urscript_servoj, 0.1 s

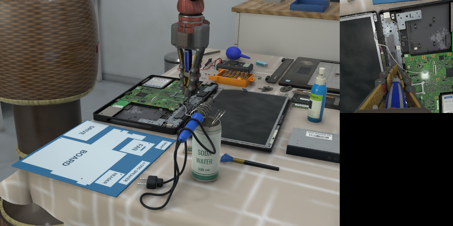R joints 37 33 38 81 1 28 82, 494 -348 70, 0 1 -100, -87 49 1, 11. Torso joints 265. Base. Camera 416 -1443 457, 2 92 -39, 100 -2 1
servoj([0.6467, 0.5802, 0.6618, 1.4138, 0.0088, 0.4871, 1.4336])
rq_move(234)
set_torso([0.265])
set_base([0.000, 0.000, 0.0000])

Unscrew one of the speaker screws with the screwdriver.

servoj([0.6475, 0.5860, 0.6646, 1.4115, 0.0076, 0.4807, 1.4318])
rq_move(252)
